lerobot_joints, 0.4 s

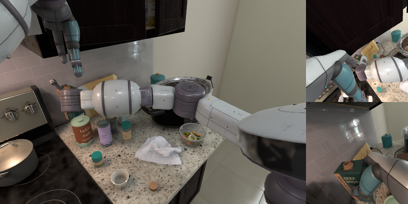R joints 125 -3 -90 64 31 -83 150, 989 239 185, 70 39 -59, 50 -87 2, 51, tips 21 22 153, 30 93 154, 6 93 154. L joints 155 51 -77 103 -90 101 -128, 657 225 467, 0 0 -100, -100 0 0, 119, tips 21 14 152, 30 -130 154, 6 -130 154. Torso joints 366. Camera 136 278 620, 73 -45 -51, -52 -85 0
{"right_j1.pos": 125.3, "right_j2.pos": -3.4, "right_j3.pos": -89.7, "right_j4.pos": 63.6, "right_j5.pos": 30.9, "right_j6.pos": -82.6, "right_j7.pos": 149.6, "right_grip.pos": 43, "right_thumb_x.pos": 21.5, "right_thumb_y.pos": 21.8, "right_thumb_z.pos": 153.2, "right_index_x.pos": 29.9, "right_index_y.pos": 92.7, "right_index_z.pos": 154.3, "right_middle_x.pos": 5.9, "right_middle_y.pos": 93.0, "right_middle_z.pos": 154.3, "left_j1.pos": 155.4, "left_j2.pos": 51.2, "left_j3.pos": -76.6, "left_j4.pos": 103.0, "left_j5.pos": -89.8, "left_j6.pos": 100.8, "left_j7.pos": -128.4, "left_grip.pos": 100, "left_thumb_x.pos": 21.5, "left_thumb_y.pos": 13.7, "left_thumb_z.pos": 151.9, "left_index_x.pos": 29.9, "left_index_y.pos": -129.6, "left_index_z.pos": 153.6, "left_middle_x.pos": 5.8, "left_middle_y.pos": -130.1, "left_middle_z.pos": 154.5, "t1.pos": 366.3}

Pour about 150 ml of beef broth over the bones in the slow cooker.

{"right_j1.pos": 126.4, "right_j2.pos": 5.1, "right_j3.pos": -89.1, "right_j4.pos": 77.6, "right_j5.pos": 26.5, "right_j6.pos": -84.6, "right_j7.pos": 157.0, "right_grip.pos": 30, "right_thumb_x.pos": 24.5, "right_thumb_y.pos": 48.2, "right_thumb_z.pos": 148.0, "right_index_x.pos": 29.8, "right_index_y.pos": 74.7, "right_index_z.pos": 150.5, "right_middle_x.pos": 6.1, "right_middle_y.pos": 82.3, "right_middle_z.pos": 151.4, "left_j1.pos": 155.5, "left_j2.pos": 51.3, "left_j3.pos": -76.5, "left_j4.pos": 103.0, "left_j5.pos": -89.7, "left_j6.pos": 100.9, "left_j7.pos": -128.4, "left_grip.pos": 100, "left_thumb_x.pos": 21.5, "left_thumb_y.pos": 13.7, "left_thumb_z.pos": 151.9, "left_index_x.pos": 29.9, "left_index_y.pos": -129.6, "left_index_z.pos": 153.6, "left_middle_x.pos": 5.8, "left_middle_y.pos": -130.1, "left_middle_z.pos": 154.5, "t1.pos": 365.9}
